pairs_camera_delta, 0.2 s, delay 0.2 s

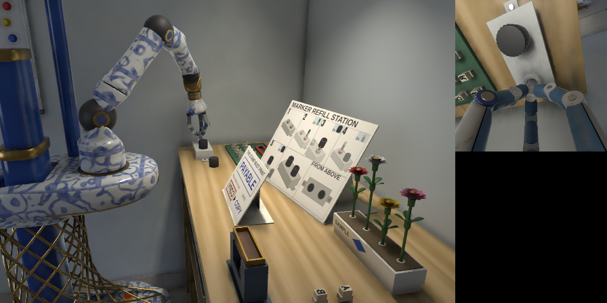R -119 -85 1528, 12 93 35, -78 -13 61, 10, tips 0 -13 146, 10 6 146, -12 7 146. Base. Camera 488, 0 -95 -31

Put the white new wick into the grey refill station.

position x=+0 y=+9 z=+3 rotation rx=+0.1 ry=+0.0 rz=+0.0 grip=-10 thumb thumb_x=-1 thumb_y=+10 thumb_z=-5 index index_x=-7 index_y=-5 index_z=-4 middle middle_x=+12 middle_y=-8 middle_z=-7 | base forward=+0 left=+0 turn_left=+0.0
